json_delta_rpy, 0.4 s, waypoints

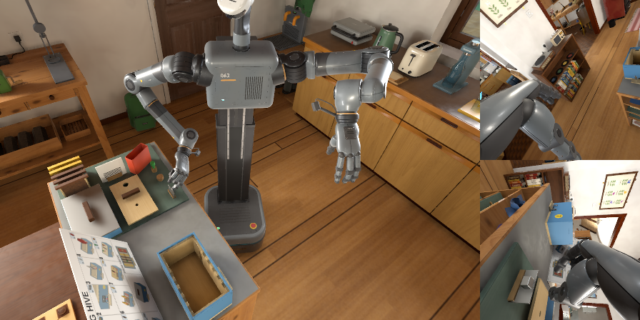R 315 -314 98, 39 -66 -64, 92 34 21, 15, tips 17 25 123, 25 68 125, 6 44 75, -13 40 67. L 557 252 443, 0 0 -100, -100 0 0, 96, tips 17 13 122, 29 -106 123, 6 -107 125, -18 -107 121. Base. Camera 1123 -123 1088, -68 9 -73, 9 100 3

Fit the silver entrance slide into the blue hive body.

{"right": {"position": {"x": -10.5, "y": 1.3, "z": -17.0}, "rotation": {"roll": 0.0, "pitch": 0.1, "yaw": 0.1}, "index": {"index_x": 0.7, "index_y": 0.1, "index_z": 0.0}, "middle": {"middle_x": 0.0, "middle_y": 0.7, "middle_z": -0.5}, "ring": {"ring_x": 0.2, "ring_y": -0.3, "ring_z": -0.6}}, "left": {"position": {"x": 0.4, "y": 0.1, "z": 0.1}}}
